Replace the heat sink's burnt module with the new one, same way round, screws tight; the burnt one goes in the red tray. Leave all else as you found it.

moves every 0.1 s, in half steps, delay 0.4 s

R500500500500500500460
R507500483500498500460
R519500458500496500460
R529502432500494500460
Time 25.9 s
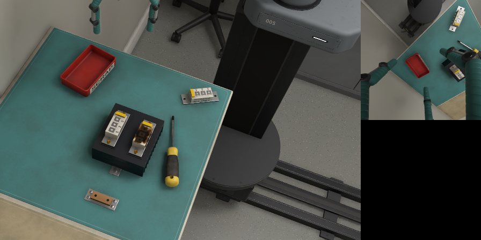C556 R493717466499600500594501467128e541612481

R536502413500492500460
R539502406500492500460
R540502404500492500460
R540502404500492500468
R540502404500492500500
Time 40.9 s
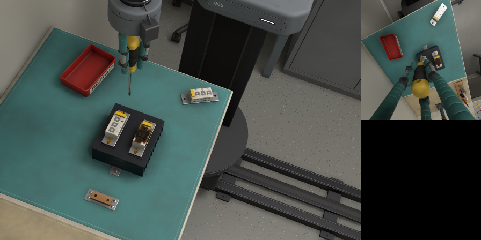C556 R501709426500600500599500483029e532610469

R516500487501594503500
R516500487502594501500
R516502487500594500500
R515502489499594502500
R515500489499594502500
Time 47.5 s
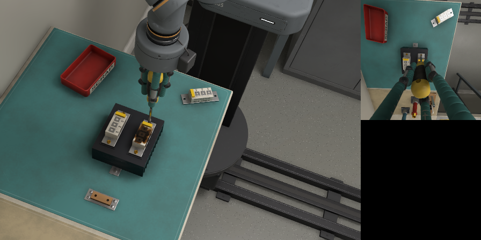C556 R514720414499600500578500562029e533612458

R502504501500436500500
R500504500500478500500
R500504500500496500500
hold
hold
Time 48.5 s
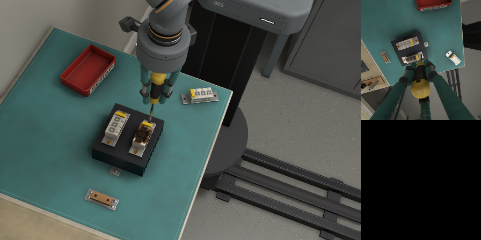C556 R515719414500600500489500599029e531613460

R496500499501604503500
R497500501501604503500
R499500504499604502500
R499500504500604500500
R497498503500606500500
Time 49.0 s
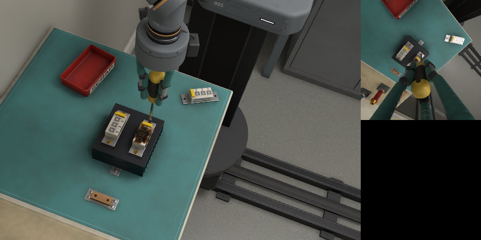C556 R514718414500600500558500581029e533612459

R497500501499606502500
R501500503501606503500
R502500505502604501500
R501500503500604500500
R501500503499604502500
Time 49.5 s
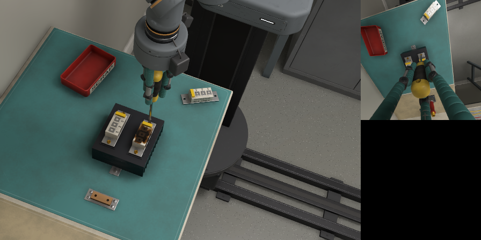C556 R514718414500600500600500494029e536612458

R501498503499606502500
R503498503499606502500
R504500501502604501500
R504500501502604501500
R502500501501604503500
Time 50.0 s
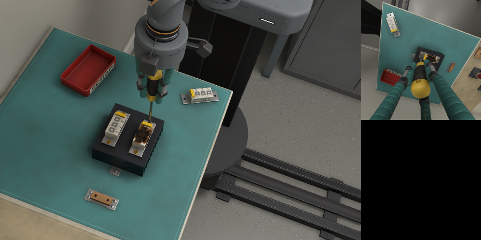C556 R514718415500600500549500413029e540611457

R503500499499604502500
R504500500499606502500
R504500500500606500500
R503498499502604501500
R501498496502604501500
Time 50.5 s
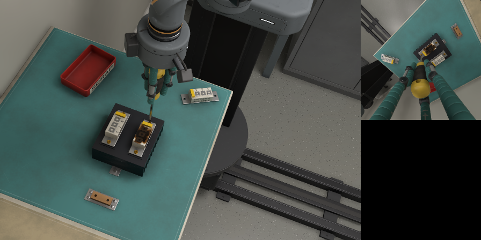C556 R515718416500600500453500412029e544612455

R501500496501598503500
R503506499499560502500
R502512501499514502500
R499510502500460500500
R499504502501418498500
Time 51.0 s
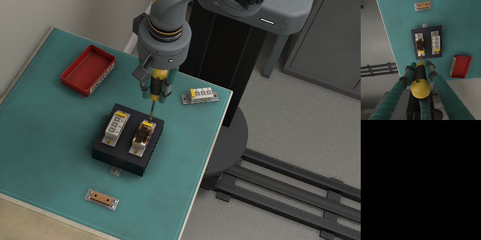C556 R515718415500600500400500490029e547612453

R497504503501402498500
R497504501501398498500e477498510
R497504501501398498500
R496504500501398498500
R496504500499396497500
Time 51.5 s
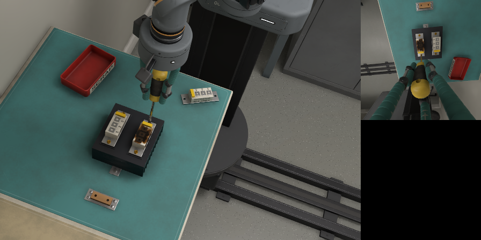C556 R515720415499600500412499452029e546612453

R497504501501396498500
R498504499500398500500
R498504499501406498500
R498504499501440498500
hold
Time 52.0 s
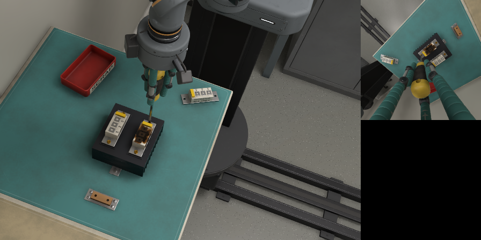C556 R514719416500600500490500401029e541612455

hold
R500504500500498500500
hold
hold
R498504499500454500500
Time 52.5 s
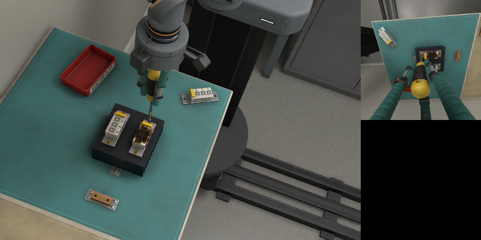C556 R514719415500600500534500406029e539612456

R499504497500408500500
R499504497501390498500
R497504497499390497500
R499504497499390497500
R500504496500390500500
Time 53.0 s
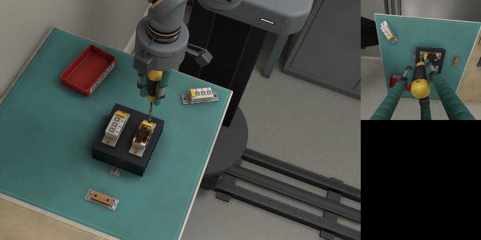C556 R514719415499600500563501423029e538612456

R501504496500388500500
R501504496501388498500
R501504496501390498500
R503504499499390497500
R503504499498388499500
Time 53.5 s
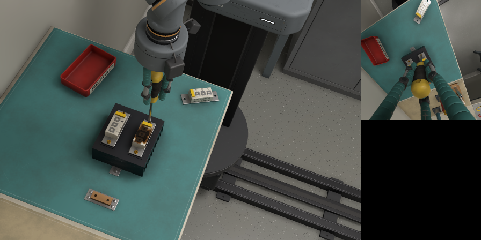C556 R514719414499600500599501515029e534612458

R503504499500390500500
R503504499501390498500
R502504501501398498500
R502504501498434499500
hold
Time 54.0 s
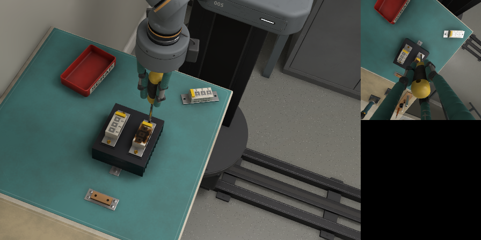C556 R515719414500600500537500593029e532613459

R500504500500494500500
hold
hold
R500498500
R500492500500506500500
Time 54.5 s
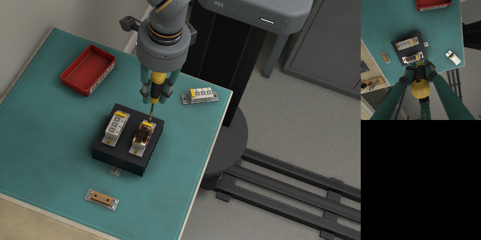C556 R515719414500600500489500599029e531613460

R500492500500536500500
R498496499500570500500
R498498499500584500500
R498500499502588501500
R498500499502588501500
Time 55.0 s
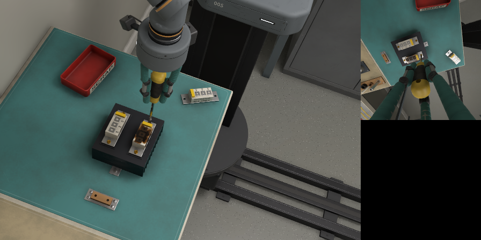C556 R515718414500600500501500600029e531612461

R497500501499588502500
R497500503499588502500
R499500504499586502500
R497498501500586500500
R498500499500582500500
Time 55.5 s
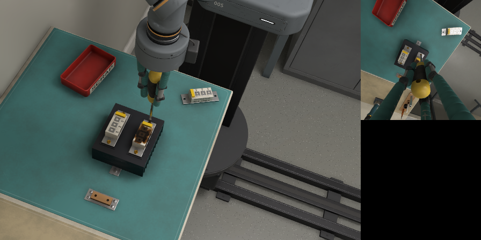C556 R514718414500600500574500567029e533612459

R500506500500550500500
R499512502500510500500
R502508501500466500500
R503504499500430500500
R501504496500414500500
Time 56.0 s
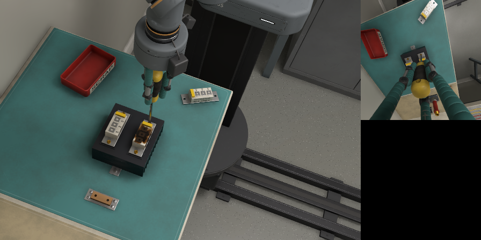C556 R514719414500600500600500502029e535612458

R501504498501410498500
R501504498501410498500
R503504499500410500500
R504504500500410500500
R503504499500410500500
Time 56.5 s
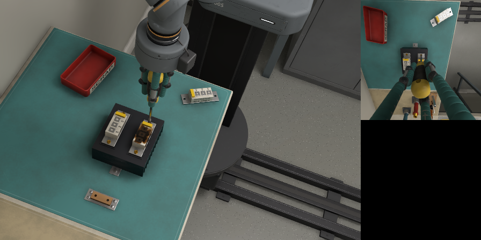C556 R514719414500600500582500557029e533612458

R502504501501410498500
R502504501499416497500
R502504501499448497500
R500504500500482500500
hold
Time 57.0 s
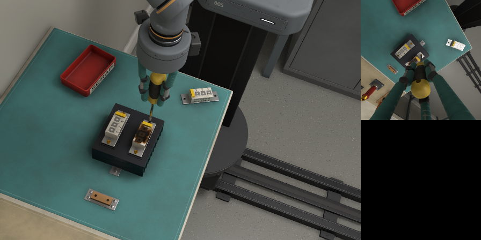C556 R515719414499600500512500599029e531613459

R500504500500498500500
hold
hold
R500498500
R500492500500506500500
